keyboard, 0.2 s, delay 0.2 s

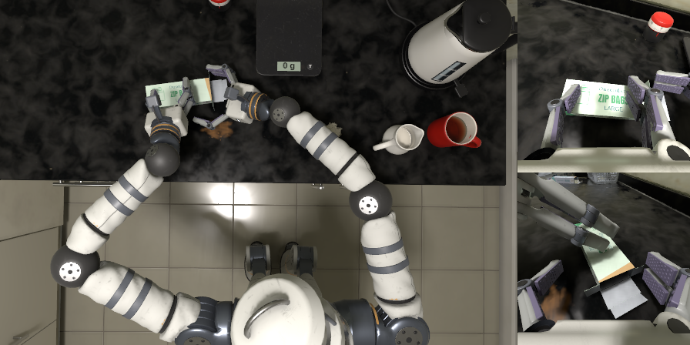R -125 925 210, -86 44 27, 30 0 96, 120. L -201 904 212, -7 65 76, 97 -12 20, 75. Camera 959, 2 100 1, 100 -2 0

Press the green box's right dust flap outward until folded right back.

R> d18 r27 s5 k1 e1 l3 L> d2 r29 s19
